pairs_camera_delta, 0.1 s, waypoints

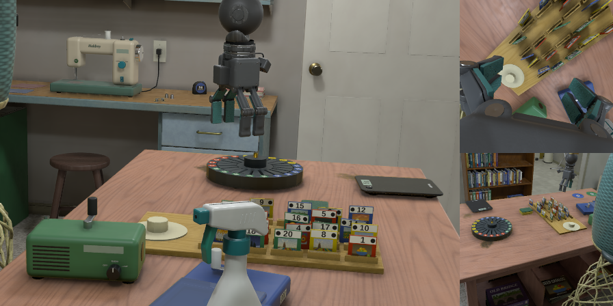R 13 -49 1474, -4 97 26, 46 25 -85, 112. Base. Camera 1271, 4 -98 -21

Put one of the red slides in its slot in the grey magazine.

position x=+15 y=+46 z=-30 rotation rx=+12.4 ry=-16.5 rz=-8.2 | base forward=+0 left=+0 turn_left=+0.1
